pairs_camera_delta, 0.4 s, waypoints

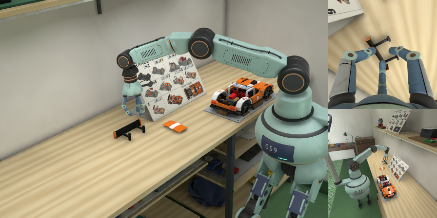R -127 12 1817, 13 91 39, -18 41 -90, 35, tips 0 -26 147, 22 13 146, -22 13 147. Base. Camera 928, -5 -89 -45

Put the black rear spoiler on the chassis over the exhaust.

position x=-26 y=+14 z=+2 rotation rx=-0.6 ry=-32.3 rz=-11.4 grip=-1 thumb thumb_x=+0 thumb_y=+0 thumb_z=+0 index index_x=+0 index_y=+0 index_z=+0 middle middle_x=+0 middle_y=+0 middle_z=+0
